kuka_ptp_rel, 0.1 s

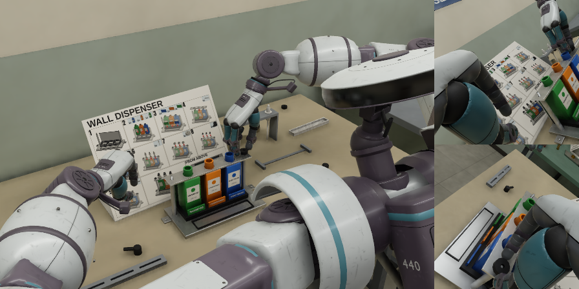R joints 133 39 -93 108 118 -60 -37, 629 24 959, -1 -1 -100, -19 98 -1, 13, tips 21 33 153, 24 77 155, 8 54 92. L joints 101 115 -69 135 140 -22 -49, 515 389 1013, 40 -30 -87, -68 54 -50, 4, tips 21 -41 153, 24 -76 155, 8 -54 93. Torso joints 318. Base. Camera -383 575 1671, 77 -36 -52, -43 -90 -2

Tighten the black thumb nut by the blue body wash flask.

R: PTP_REL {A1 2.24, A2 0.76, A3 -2.37, A4 2.72, A5 -5.91, A6 3.46, A7 11.18}
R: GRIP(10.7)
R: SET_index({index_x 0.0, index_y -3.6, index_z 0.6})
L: PTP_REL {A1 0.01, A2 -0.08, A3 -0.05, A4 -0.11, A5 0.03, A6 -0.04, A7 -0.04}
L: GRIP(4.4)
